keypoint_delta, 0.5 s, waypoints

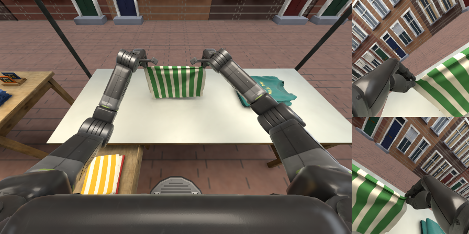R 161 376 641, 0 88 47, -1 -47 88, 0, tips 13 39 125, 23 48 125, 1 51 126, -13 47 122, -27 49 110. L -176 375 640, 0 88 47, 0 47 -88, 0, tips 14 -39 125, 22 -50 126, 3 -49 125, -13 -47 121, -27 -49 109. Base. Head 0 54. Camera 1446, 0 81 58, 100 0 0

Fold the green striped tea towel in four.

R500549477500496508500495508t507534484i496483492m503491495r500500500l499501500 L500548479499498505499497504t505466484i497520491m502507496r500500500l500501500 E499500
